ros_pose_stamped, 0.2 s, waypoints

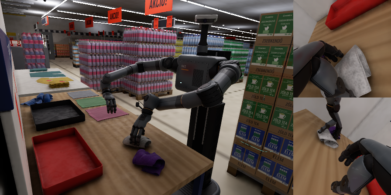R 514 -327 102, 10 33 -94, 26 90 34, 50, tips 17 13 123, 27 80 125, 6 80 125, -16 80 121. L 512 -28 42, 0 0 -100, -92 -40 0, 96, tips 17 10 123, 29 -103 124, 6 -104 125, -18 -104 121. Base. Camera 1026 654 537, -61 -74 -29, -78 63 4
right_pose: {position: {x: 0.5143, y: -0.3268, z: 0.1016}, orientation: {x: 0.139, y: 0.975, z: 0.172, w: 0.024}}
right_gripper: {position: 0.0502}
right_thumb: {thumb_x: 0.0166, thumb_y: 0.0134, thumb_z: 0.1233}
right_index: {index_x: 0.0266, index_y: 0.0799, index_z: 0.1246}
right_middle: {middle_x: 0.0056, middle_y: 0.0802, middle_z: 0.1246}
right_ring: {ring_x: -0.0155, ring_y: 0.0800, ring_z: 0.1209}
left_pose: {position: {x: 0.5116, y: -0.0280, z: 0.0421}, orientation: {x: -0.836, y: 0.549, z: -0.001, w: 0.002}}
left_gripper: {position: 0.0960}
left_thumb: {thumb_x: 0.0169, thumb_y: 0.0097, thumb_z: 0.1227}
left_index: {index_x: 0.0288, index_y: -0.1030, index_z: 0.1243}
left_middle: {middle_x: 0.0056, middle_y: -0.1037, middle_z: 0.1247}
left_ring: {ring_x: -0.0177, ring_y: -0.1039, ring_z: 0.1212}
base: {forward: 0.0000, left: 0.0000, turn_left: 0.000}

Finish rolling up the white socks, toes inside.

right_pose: {position: {x: 0.5143, y: -0.3269, z: 0.1016}, orientation: {x: 0.139, y: 0.975, z: 0.172, w: 0.024}}
right_gripper: {position: 0.0505}
right_thumb: {thumb_x: 0.0166, thumb_y: 0.0131, thumb_z: 0.1233}
right_index: {index_x: 0.0262, index_y: 0.0801, index_z: 0.1246}
right_ring: {ring_x: -0.0152, ring_y: 0.0802, ring_z: 0.1209}
left_pose: {position: {x: 0.5114, y: -0.0286, z: 0.0313}, orientation: {x: -0.835, y: 0.550, z: -0.001, w: 0.001}}
left_thumb: {thumb_x: 0.0170, thumb_y: 0.0112, thumb_z: 0.1223}
left_index: {index_x: 0.0287, index_y: -0.1041, index_z: 0.1240}
left_middle: {middle_x: 0.0056, middle_y: -0.1045, middle_z: 0.1247}
left_ring: {ring_x: -0.0175, ring_y: -0.1045, ring_z: 0.1211}
